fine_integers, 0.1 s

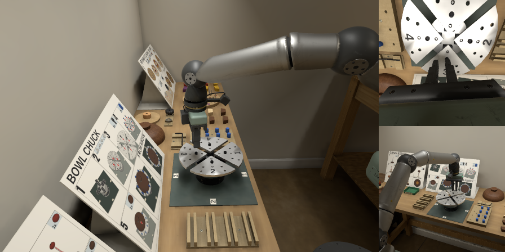R 702 -97 130, 0 0 -100, -15 99 0, 14. Base. Camera 715 541 556, 1 -87 -50, -100 0 -2
70208,-9663,12990,-2383,31309,-15,1416,0,0,0

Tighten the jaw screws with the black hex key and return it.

70227,-11540,14391,-9267,29999,-16,1416,9,6,1
